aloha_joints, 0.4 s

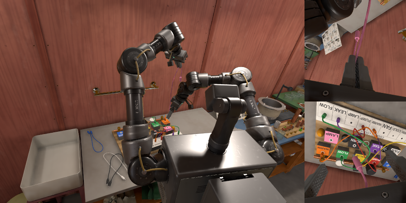R joints 122 9 -110 95 -58 19 133, 556 -15 289, 20 22 -96, -74 67 0, 110. L joints 144 8 -101 68 -63 36 125, 573 -18 607, 45 -46 -77, 72 70 0, 3. Torso joints 719. Camera -329 333 922, 84 -19 -51, -18 -98 7
[2.513, 0.133, -1.763, 1.194, -1.099, 0.633, 2.179, 0.03, 2.132, 0.161, -1.919, 1.665, -1.016, 0.334, 2.325, 1.00, 0.719]

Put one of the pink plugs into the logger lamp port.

[2.514, 0.133, -1.761, 1.195, -1.099, 0.632, 2.179, 0.00, 2.118, 0.109, -1.926, 1.572, -1.017, 0.355, 2.292, 1.00, 0.719]
